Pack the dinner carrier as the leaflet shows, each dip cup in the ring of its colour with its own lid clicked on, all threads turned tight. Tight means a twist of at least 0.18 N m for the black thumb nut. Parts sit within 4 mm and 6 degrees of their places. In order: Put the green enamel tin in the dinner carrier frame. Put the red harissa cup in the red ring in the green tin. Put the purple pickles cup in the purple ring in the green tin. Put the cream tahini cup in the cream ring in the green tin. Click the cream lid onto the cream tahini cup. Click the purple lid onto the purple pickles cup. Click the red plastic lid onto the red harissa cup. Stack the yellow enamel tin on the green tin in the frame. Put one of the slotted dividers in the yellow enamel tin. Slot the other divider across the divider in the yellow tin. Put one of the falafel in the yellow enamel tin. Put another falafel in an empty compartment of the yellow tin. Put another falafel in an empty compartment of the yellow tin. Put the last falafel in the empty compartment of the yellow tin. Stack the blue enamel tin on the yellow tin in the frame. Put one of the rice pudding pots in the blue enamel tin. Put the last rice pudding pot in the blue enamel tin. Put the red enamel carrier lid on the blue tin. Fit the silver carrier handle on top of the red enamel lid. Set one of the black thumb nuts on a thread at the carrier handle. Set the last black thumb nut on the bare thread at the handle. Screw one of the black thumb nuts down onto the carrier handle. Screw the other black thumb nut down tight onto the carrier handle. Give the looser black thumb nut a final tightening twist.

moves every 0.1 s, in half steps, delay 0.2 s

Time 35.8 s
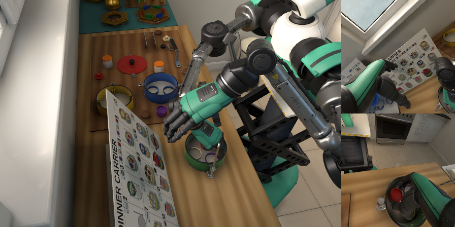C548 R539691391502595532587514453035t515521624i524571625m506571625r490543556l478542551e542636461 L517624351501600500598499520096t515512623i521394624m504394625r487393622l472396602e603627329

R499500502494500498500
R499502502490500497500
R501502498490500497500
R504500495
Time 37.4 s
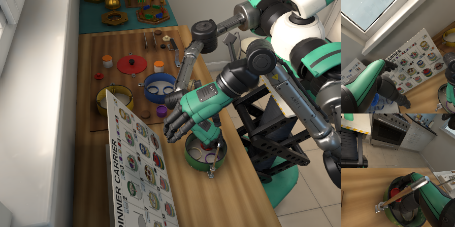C548 R539693391508599514588499452035t515521624i524571625m506571625r490543556l478542551e535641473 L516624351501600500598499520096t515512623i521394624m504394625r487393622l472396602e603627329

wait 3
Rt501506499i500496499m500497499
R500500500500502500500t500501500i500499500m500499500
R500500500500500500500t500499500i500501500m500501500
Rt500499500i500502500m500502500
R500498500t500498500i500503500m500503500
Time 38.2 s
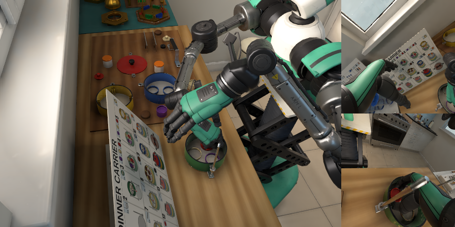C548 R539693391508599514587499451037t515520624i524571625m506571625r490543556l478542551e535641473 L517624351501600500598499520096t515512623i521394624m504394625r487393622l472396602e603627329

R500494500t500497500i500503500m500503500e498490503
R500474500t500496500i500505500m500505500r500499504l500499503e495480506
R499448502t500498500
R496418502500504500500r500498507l501498506
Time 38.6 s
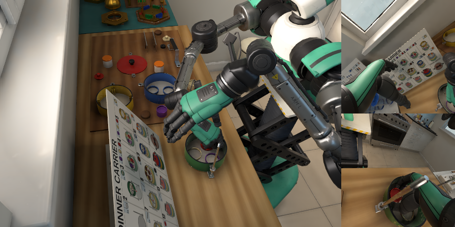C548 R539692391508599514588499452042t515517624i524574626m507574625r490543556l478542551e535640472 L516624351501600500598499520096t515512623i521394624m504394625r487393622l472396602e603627329

R490404507500510500500l500499503
R474422515500522500500r500501503l500500503
R457454525501532498500r500500502l500500502e477476548
R446486530502540497500r500500502
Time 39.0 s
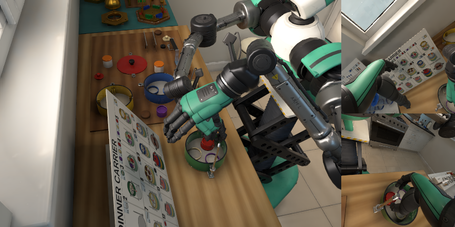C548 R538679391508599513586499449048t515515624i524578626m507578625r490541562l478540556e533634474 L517624351501600500598499520096t515512623i521394624m504394625r487393622l472396602e603627329

R445502531502540497500
R447510531502540497500l501500501
R447510531501540498500r500499501
R447510531503542500500
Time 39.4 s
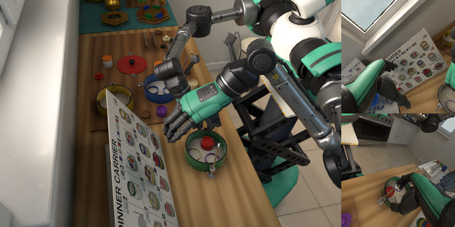C548 R528673396513598512571499430048t515515624i524578626m507578625r490541565l478540558e528631484 L516624351501600500598499520096t515512623i521394624m504394625r487393622l472396602e603627329

R449510532503542500500l500499501e488498556
R453510533501540498500e490496557
R456510532501540498500
R458510534501540498500l501500500
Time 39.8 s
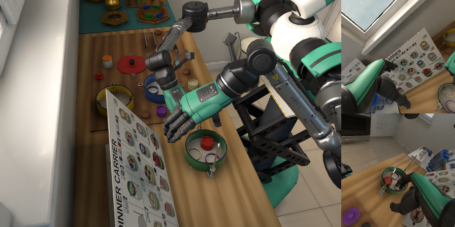C548 R518675402517598509549500413048t515515624i524578626m507578625r490540566l478540559e526632495 L516624351501600500598499520096t515512623i521394624m504394625r487393622l472396602e603627329

R461508533501540498500
R465510534500540497500
R468510536500542497500
R471510536501542498500e503490557
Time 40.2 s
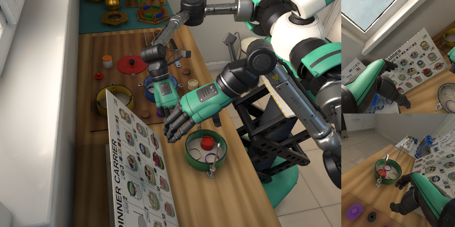C548 R510677408520598506526500403048t515515624i524578626m507578625r490540566l479539560e524632506 L516624351501600500598499520096t515512623i521394624m504394625r487393622l472396602e603627329

R474508535501540498500e505484554
R477508535500540497500
R477508538500540497500
R482510539500540497500
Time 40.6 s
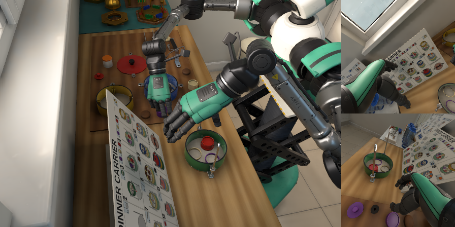C548 R503679415523597499494500400048t515515624i524578626m507578625r490540566l479539559e525631518 L516624351501600500598499520096t515512623i521394624m504394625r487393622l472396602e603627329

R482510539501540498500
R483508537500540497500
R481508536500540497500e512480538
R485508531500534497500
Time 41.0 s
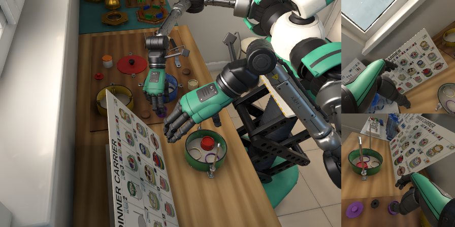C548 R499681423524597492467501406048t515515624i524578626m507578625r490540566l479539559e527629528 L516624351501600500598499520096t515512623i521394624m504394625r487393622l472396602e603627329

R488504523501524498500
R494502511500514500500
hold
R500500500
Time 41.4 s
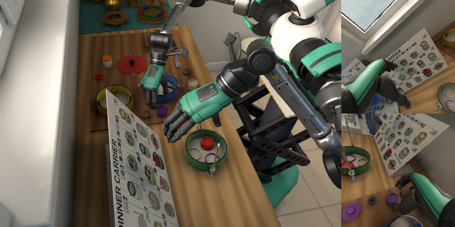C548 R496683428523596487447501415048t515515624i524578626m507578625r490540566l479539559e529626534 L517624351501600500598499520096t515512623i521394624m504394625r487393622l472396602e603627329

hold
hold
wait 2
R506514499498500499500t500497500i500503500m500503500
R508530499497500498500
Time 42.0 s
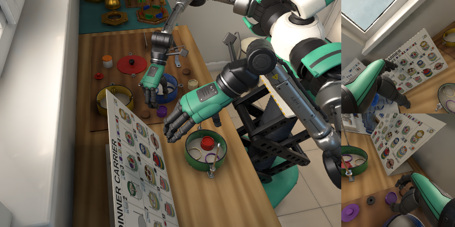C548 R495683429522596486444501417048t515515624i524578626m507578625r490540566l479539559e529625535 L516624351501600499598499520096t515512623i521394624m504394625r487393622l472396602e603627329

R507542500
R502538501t500499500
R502534501
R502524501
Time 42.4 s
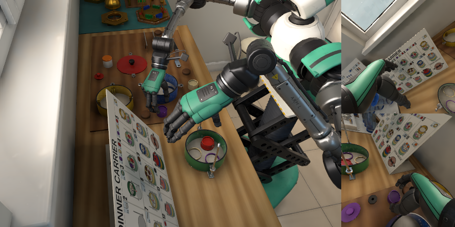C548 R496688429523596485444500417053t515513624i524581626m507581625r490540566l479539559e529628535 L517624351501600500598499520096t515512623i521394624m504394625r487393622l472396602e603627329

R500514500
R500504500
hold
hold
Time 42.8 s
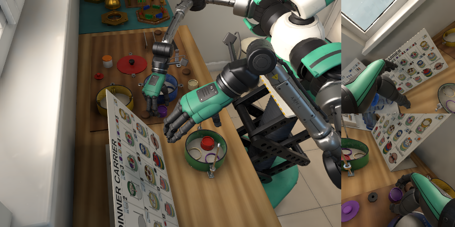C548 R496693429523596485444500417053t515513624i524581626m507581625r490540566l479539559e529631535 L517624351501600499598499520096t515512623i521394624m504394625r487393622l472396602e603627329

Rt500505500i500495500m500495500
hold
Rt500505500i500495500m500495500
R500500500t500504500i500494500m500495500
Rt500504500i500494500m500495500
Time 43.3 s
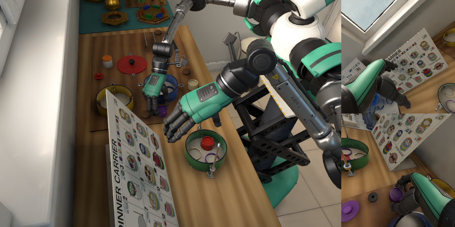C548 R496693429523596485444500417047t515516625i524577626m507577625r490540566l479539559e529631535 L517624351501600500598499520096t515512623i521394624m504394625r487393622l472396602e603627329

Rt500504500i500494500m500495500
Rt500499500i500499500m500495500
Rt500501500i500498500m500499500
Rt500506499i499497499m500498499
Rt501512498i499494499m500497499r500500497l500500498
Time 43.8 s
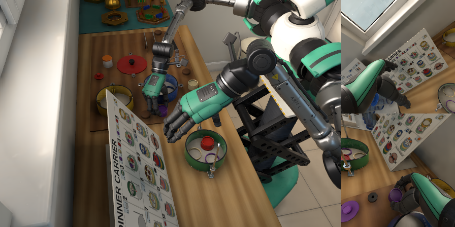C548 R496693429523596484444500417038t515518625i524571626m507571626r490540566l479539559e529631535 L517624351501600500598499520096t515512623i521394624m504394625r487393622l472396602e603627329

Rt501514497m500496498
Rt501512498i499494499r500500497l501500497
Rt501512498i499492498m500494498r500500497l501501497
hold
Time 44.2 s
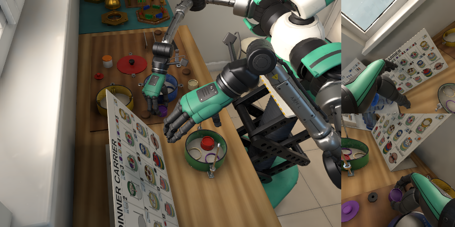C548 R496693429523596485444500417035t515521624i524571626m507571625r490540563l479539558e529631535 L516624351501600500598499520096t515512623i521394624m504394625r487393622l472396602e603627329

Rr500500497l500500498
Ri499493499r500501497l500500498
hold
R500494500t500512498r500501497l500501498
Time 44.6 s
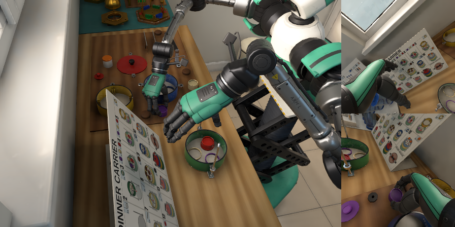C548 R496693429523596485444500417035t515520624i524570625m507570625r490540560l479540555e529631535 L516624351501600500598499520096t515512623i521394624m504394625r487393622l472396602e603627329

R500476500e500482500
R501454496
R504442468500504500500r500501499l500501498
R506444435500508500500
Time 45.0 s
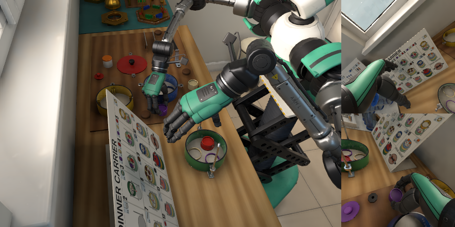C548 R496691429523596485444500417035t515520624i524570626m507570625r490541557l478541552e529630535 L516624351501600499598499520096t515512623i521394624m504394625r487393622l472396602e603627329

R508458409500512500500
R510472398500514500500t501512498r500501499e481476411
R523480395500514500500e486474408
R536482400499514502500e492474412
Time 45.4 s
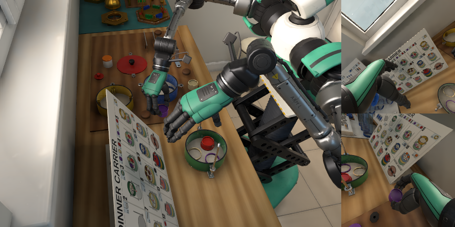C548 R498681416523596483439501421035t514520624i524570626m507570625r490542557l478542551e527624527 L517624351501600499598499520096t515512623i521394624m504394625r487393622l472396602e603627329

R555484412499512502500e499474424
R571482423499512502500e504470434
R586484434500510500500
R593486442499510502500
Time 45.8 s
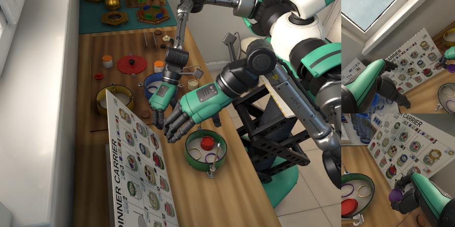C548 R506678396521596481432501426035t515520624i524570626m507570625r490542556l478542551e525619510 L516624351501600499598499520096t515512623i521394624m504394625r487393622l472396602e603627329

R595488446499510502500
R596488447500508500500e514478441
R596488447500508500500e517480436
R588492451500508500500e520484435
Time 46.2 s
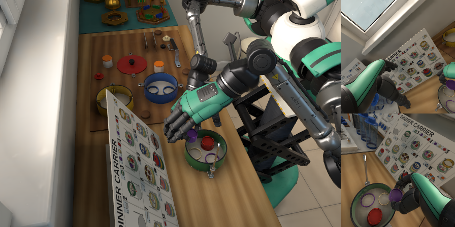C548 R524675385519596480427500431035t515520624i524570626m507570625r490542556l478542551e526615498 L517624351501600499598499520096t515512623i521394624m504394625r487393622l472396602e603627329

R563508465
R535528483e503520475
R511528496498502499500e497526490
R503512500e497518498
